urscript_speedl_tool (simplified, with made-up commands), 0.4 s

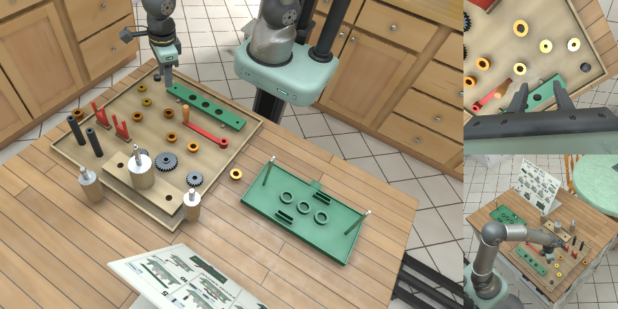R -126 603 693, 0 100 0, -42 0 91, 43. Base. Camera 718, 8 81 58, 99 -10 0

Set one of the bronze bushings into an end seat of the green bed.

speedl(in_tool([0.028, -0.114, 0.099, -0.01, -0.02, 0.29]), a=5)
rq_move(155)
set_base([0.000, 0.000, 0.000])
